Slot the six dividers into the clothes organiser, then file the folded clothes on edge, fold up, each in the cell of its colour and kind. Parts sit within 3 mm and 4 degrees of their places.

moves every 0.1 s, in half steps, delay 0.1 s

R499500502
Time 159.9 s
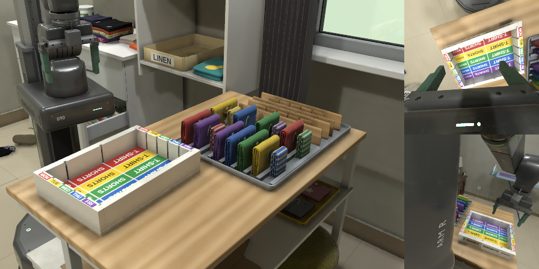C527 R421590496500600500579500561110e394484571

B500504502
B499514506
B497527513
B495540519
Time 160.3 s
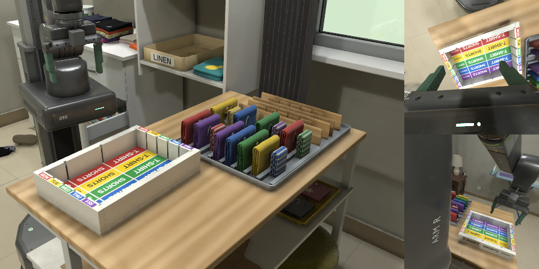C527 R424590499500600500579500562110e396484573

B494550523
B493557526
B493560529
B493560529
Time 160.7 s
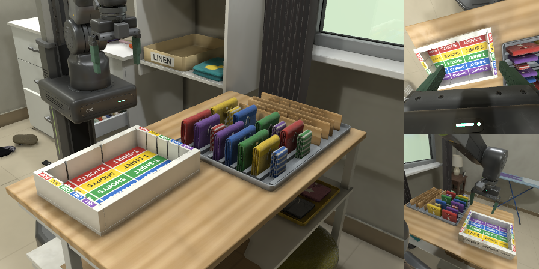C527 R448590520500600500574500567110e413484589

B493558527
B494552525
B495543521
B496532515
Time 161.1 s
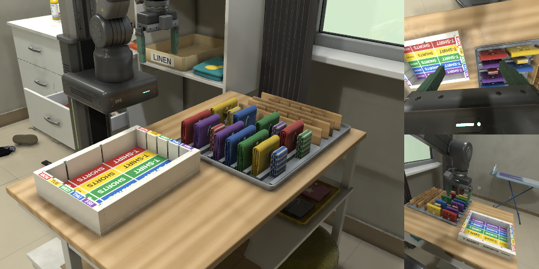C527 R472590544500600500568500573110e432484610

B498519509
hold
hold
hold
